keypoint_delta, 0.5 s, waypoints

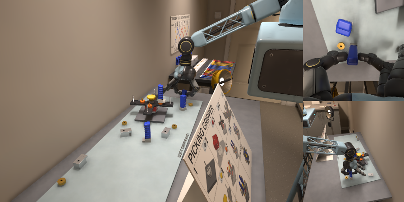R 170 436 987, -1 100 0, -87 -1 49, 22, tips 0 -25 158, 30 121 160, 0 20 159, -30 119 162. Camera 505, -2 43 90, 100 4 0

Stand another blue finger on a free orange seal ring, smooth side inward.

R487431495485500509514500491t500504499i500484511m500495499r500486510
